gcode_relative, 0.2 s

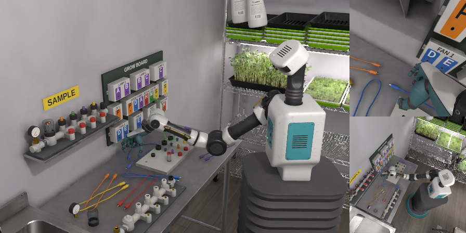R 672 -300 70, 13 31 -94, 93 -37 1, 44, tips 15 5 123, 16 85 120, 6 43 74, -10 40 66, -22 39 59. Base. Camera 427 1309 975, 2 -92 -40, -100 -2 0

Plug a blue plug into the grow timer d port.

G91 G1 X-11.7 Y-27.4 Z-8.4 A4.4 B-1.6 C0.1 S29.8
M100 (thumb) 1.1 8.4 -11.4
M100 (index) 0.7 -7.6 -5.2
